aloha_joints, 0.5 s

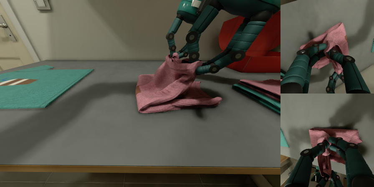R joints 96 62 -61 99 -81 80 -34, 525 -113 113, 1 31 -95, 4 -95 -31, 0, tips 0 -2 145, 12 11 146, -12 13 145. L joints 129 10 -86 82 -81 97 165, 387 -118 110, 13 31 -94, 36 87 33, 0, tips 0 4 145, 12 -9 146, -12 -9 147. Torso joints 409. Base. Head 0 31. Camera 189 0 160, 85 0 -52, 0 -100 0
[2.260, 0.166, -1.494, 1.430, -1.406, 1.700, 2.883, 0.00, 0.000, 0.004, 0.145, 0.012, -0.009, 0.146, -0.012, -0.009, 0.147, 1.682, 1.075, -1.058, 1.724, -1.420, 1.403, -0.595, 0.00, 0.000, -0.002, 0.145, 0.012, 0.011, 0.146, -0.012, 0.013, 0.145, 0.409, 0.000, 0.000, 0.000, 0.000, 0.549]

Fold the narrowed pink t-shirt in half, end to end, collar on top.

[2.233, -0.039, -1.553, 1.157, -1.435, 1.700, 2.844, 0.00, 0.000, -0.021, 0.129, 0.012, 0.010, 0.137, -0.012, 0.014, 0.136, 1.548, 1.160, -1.040, 1.726, -1.415, 1.311, -0.731, 0.00, 0.000, 0.022, 0.129, 0.012, -0.010, 0.137, -0.012, -0.006, 0.137, 0.409, 0.000, 0.000, 0.000, -0.002, 0.548]
